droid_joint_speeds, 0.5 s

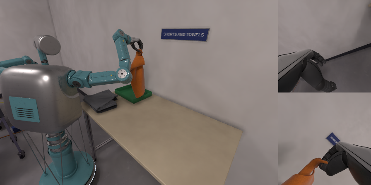R joints 29 94 37 108 54 -94 38, 402 -588 1317, 43 -37 -83, 63 -54 56, 2, tips 16 41 122, 17 60 126, 4 57 125. L joints 96 93 -77 123 77 -59 26, 464 403 1012, 9 -1 -100, -99 12 -9, 68, tips 15 -5 124, 21 -88 125, 4 -88 125. Torso joints 255. Base. Camera -651 -742 1438, 90 13 -42, 15 -99 2

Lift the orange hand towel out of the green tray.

[0.25, -0.08, 0.19, -0.07, 0.06, -0.12, -0.38, 1.00, 0.000, 0.000, 0.000, -0.001, -0.002, -0.001, 0.000, 0.000, 0.000, 0.00, 0.00, 0.00, 0.00, 0.00, 0.00, 0.00, 0.30, 0.000, 0.000, 0.000, 0.000, 0.000, 0.000, 0.000, 0.000, 0.000, 0.000, 0.000, 0.000, 0.000]
